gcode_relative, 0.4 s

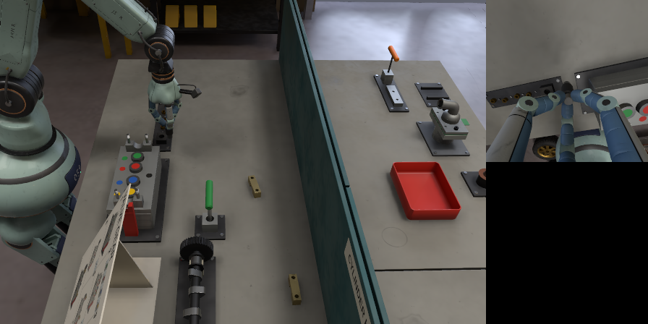R 368 0 133, 0 1 -100, -69 -72 0, 8, tips 0 -11 147, 13 8 147, -9 6 146. Base. Camera 499 -1082 977, 6 73 -68, 100 -6 3

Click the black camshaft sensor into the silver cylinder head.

G91 G1 X0.1 Y-94.9 Z23.3 A0.1 B0.1 C-11.0 S13.8
M100 (thumb) 0.0 5.4 -4.8
M100 (index) -7.1 -4.3 -8.2
M100 (middle) 7.5 -3.8 -7.8
